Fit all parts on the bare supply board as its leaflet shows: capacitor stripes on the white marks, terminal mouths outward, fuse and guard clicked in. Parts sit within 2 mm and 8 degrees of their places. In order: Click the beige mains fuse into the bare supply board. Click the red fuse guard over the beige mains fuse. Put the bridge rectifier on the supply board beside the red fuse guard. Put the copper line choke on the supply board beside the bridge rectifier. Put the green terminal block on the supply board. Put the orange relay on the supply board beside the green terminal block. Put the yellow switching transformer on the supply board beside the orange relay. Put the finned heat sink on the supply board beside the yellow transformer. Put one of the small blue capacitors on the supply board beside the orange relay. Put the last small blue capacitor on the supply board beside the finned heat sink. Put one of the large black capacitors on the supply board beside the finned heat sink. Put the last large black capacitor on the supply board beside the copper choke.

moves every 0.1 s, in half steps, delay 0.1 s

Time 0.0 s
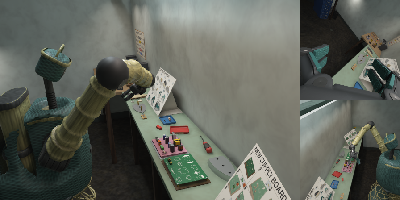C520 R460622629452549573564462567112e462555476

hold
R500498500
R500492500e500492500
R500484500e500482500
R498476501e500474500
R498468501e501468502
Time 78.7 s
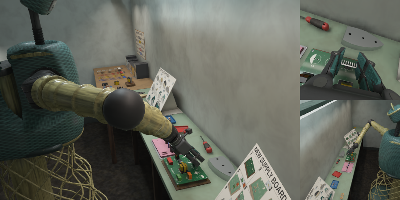C520 R542677525562577516524501403039e476568420

R500504500
R500506500
R498506501
R498506501
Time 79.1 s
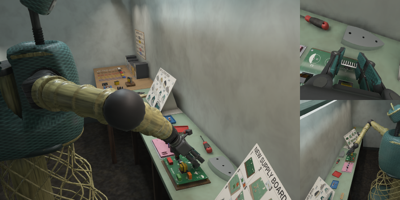C520 R542678525562577516524501403039e476568420

R498504501
hold
hold
R501502502500500500510
R501502502500500500508
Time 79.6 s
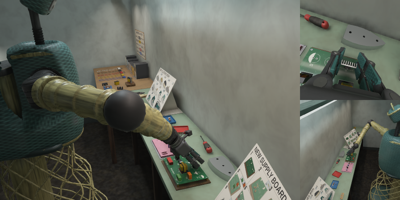C520 R542679525562577516524501403039e477569420

hold
hold
hold
hold
R498482501
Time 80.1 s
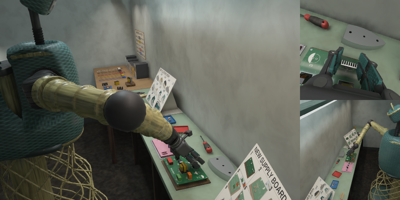C520 R542679525562577516524501403047e477569420

R498466501
R497454504
R497452511
R490466528498498501500
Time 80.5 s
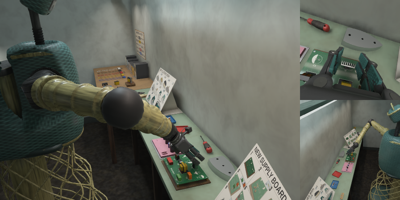C520 R542672526562577516524501403047e475564419

R481486550498494501480
R469498576500492500500
R460500597500492500500e552508559
R452500612500490500500
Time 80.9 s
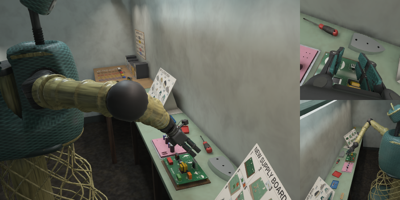C520 R537669538561577518528501404027e483564428

R450498622499488498500
R449498625499488498500
R448500623500488500500
R448500623502488499500
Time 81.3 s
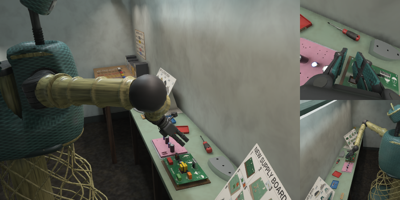C520 R526669565560577523536500407027e498565450

R448498623502488499500
R448500619500488500500
R452502612500488500500
R460512593500490500500
